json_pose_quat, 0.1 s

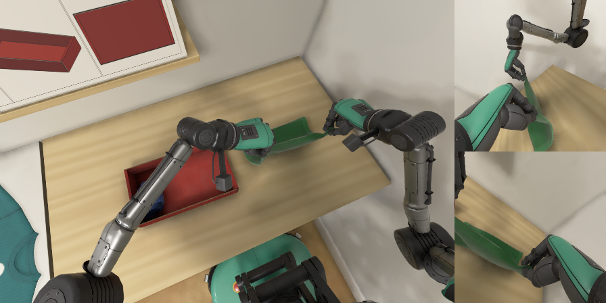R 459 -273 153, 9 -1 -100, 99 -7 9, 0, tips 16 33 124, 25 47 125, 4 48 126, -13 47 122, -27 49 109. L 459 -61 163, -3 -25 -97, 10 96 -25, 0, tips 13 -41 124, 22 -46 124, 5 -49 127, -12 -47 122, -28 -49 109. Base. Camera 300 103 676, 35 -14 -93, -38 -93 0
{"right": {"position": [0.459, -0.273, 0.153], "rotation": [0.035, 0.733, 0.679, 0.028], "gripper": 0.000, "thumb": [0.016, 0.033, 0.124], "index": [0.025, 0.047, 0.125], "middle": [0.004, 0.048, 0.126], "ring": [-0.013, 0.047, 0.122], "little": [-0.027, 0.049, 0.109]}, "left": {"position": [0.459, -0.061, 0.163], "rotation": [0.011, -0.051, -0.990, 0.128], "gripper": 0.000, "thumb": [0.013, -0.041, 0.124], "index": [0.022, -0.046, 0.124], "middle": [0.005, -0.049, 0.127], "ring": [-0.012, -0.047, 0.122], "little": [-0.028, -0.049, 0.109]}, "base": [0.000, 0.000, 0.000]}

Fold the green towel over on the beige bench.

{"right": {"position": [0.449, -0.273, 0.140], "rotation": [0.026, 0.736, 0.676, 0.017], "thumb": [0.017, 0.057, 0.115], "index": [0.020, 0.036, 0.119], "middle": [0.004, 0.040, 0.122]}, "left": {"position": [0.448, -0.061, 0.150], "rotation": [0.014, -0.064, -0.990, 0.124], "thumb": [0.018, -0.065, 0.114], "index": [0.020, -0.036, 0.120], "middle": [0.005, -0.040, 0.122], "ring": [-0.012, -0.048, 0.122], "little": [-0.028, -0.050, 0.109]}}
